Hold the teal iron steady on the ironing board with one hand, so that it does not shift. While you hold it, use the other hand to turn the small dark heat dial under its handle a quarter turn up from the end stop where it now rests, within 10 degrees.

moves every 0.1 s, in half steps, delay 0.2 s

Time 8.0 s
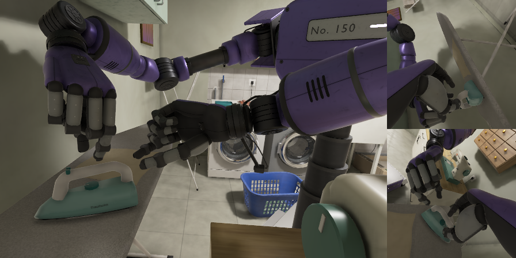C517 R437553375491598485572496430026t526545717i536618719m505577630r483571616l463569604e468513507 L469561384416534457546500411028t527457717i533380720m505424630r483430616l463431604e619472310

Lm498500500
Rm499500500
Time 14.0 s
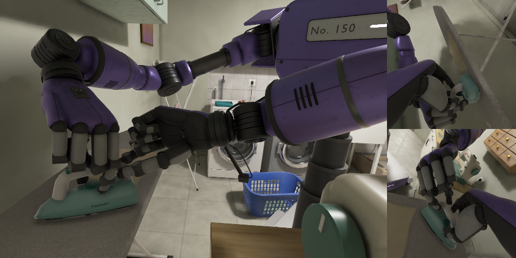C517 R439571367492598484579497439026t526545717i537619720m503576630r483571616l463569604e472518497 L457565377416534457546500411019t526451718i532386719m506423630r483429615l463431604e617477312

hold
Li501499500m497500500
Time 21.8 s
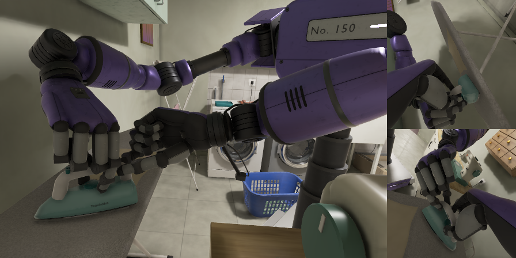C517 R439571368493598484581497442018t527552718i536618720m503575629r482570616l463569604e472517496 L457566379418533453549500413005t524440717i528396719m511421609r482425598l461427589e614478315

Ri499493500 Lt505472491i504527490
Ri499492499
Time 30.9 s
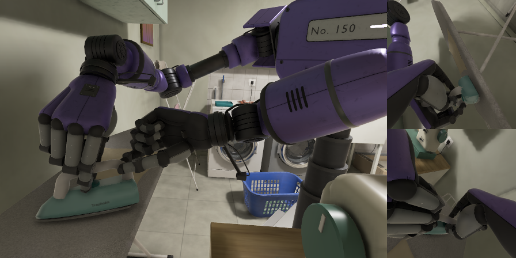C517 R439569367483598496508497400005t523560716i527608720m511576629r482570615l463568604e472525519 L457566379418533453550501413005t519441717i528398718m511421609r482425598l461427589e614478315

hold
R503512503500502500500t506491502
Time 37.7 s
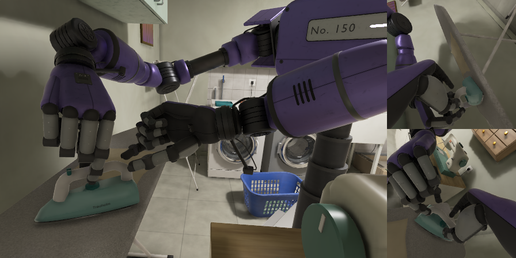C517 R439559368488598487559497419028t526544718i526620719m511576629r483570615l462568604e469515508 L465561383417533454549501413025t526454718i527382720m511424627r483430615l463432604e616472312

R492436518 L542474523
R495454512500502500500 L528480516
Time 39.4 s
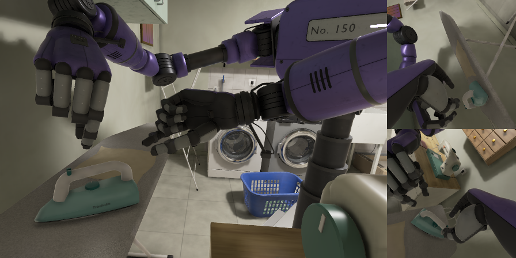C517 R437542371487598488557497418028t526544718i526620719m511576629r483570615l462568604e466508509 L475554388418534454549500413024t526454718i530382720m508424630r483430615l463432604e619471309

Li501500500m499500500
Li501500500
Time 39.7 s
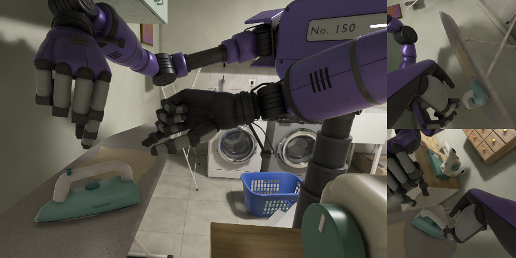C517 R437542371487598488557497418028t526544718i526620719m511576629r483570615l462568604e466508509 L475554388418534454549500413024t526454718i531382720m508424630r483430615l463432604e619471309

Li501499500m499500500
hold
hold
Lm499500500
hold
hold
Li501500500
Lm499500500
hold
hold
Lm499500500
hold
hold
Lm499500500
Li500500499
Lm499500500
Lm499500500
Li500499501m499500500
Li501500501m498500500
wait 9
Lr499500501
hold
hold
Rm499500501
hold
hold
Ri501500500
Lr501500500
Rm499500500
hold
hold
hold
hold
hold
Lr499500500
Rm499500500
hold
hold
Ri501500500m499500500
hold
Rm498500500
Ri501500500m499500500 Lr501500500
hold
Ri501500500
Ri499500500m499500500
Ri499500500
hold
hold
Ri500501500m499500500 Lr499500500
Ri501500500
hold
Rm499500500
Rm499500500
hold
Rm499500500 Lr501500500
Rm498500500
Ri501500500
hold
hold
Rm499500500
Rm498500500
Ri500500499
Lr499500500
hold
Ri499500501
hold
Ri499499500
hold
hold
Lr501500500
hold
hold
hold
hold
hold
hold
hold
Lr499500500
Rr499500500
hold
hold
hold
hold
hold
Lr501500500
hold
hold
hold
hold
hold
hold
Lr499500500
hold
hold
hold
hold
hold
hold
Lr501500500
hold
hold
hold
hold
hold
hold
hold
Lr499500500
hold
hold
hold
hold
hold
hold
Lr501500500
hold
hold
hold
hold
hold
hold
Lr499500500
hold
hold
hold
hold
hold
hold
Lr501500500
done
